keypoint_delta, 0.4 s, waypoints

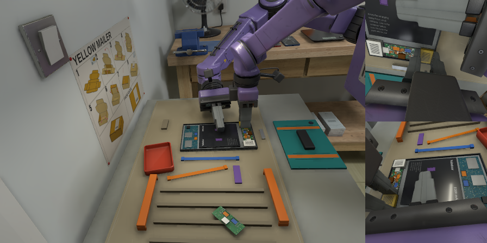R 68 410 581, 6 44 -90, -100 -1 -7, 0. L 144 415 607, 0 100 0, 7 0 100, 23. Base. Camera 449, -6 55 83, 99 10 0

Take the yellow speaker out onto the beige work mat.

R501503500500502502500502502 L499483500498500477502500522
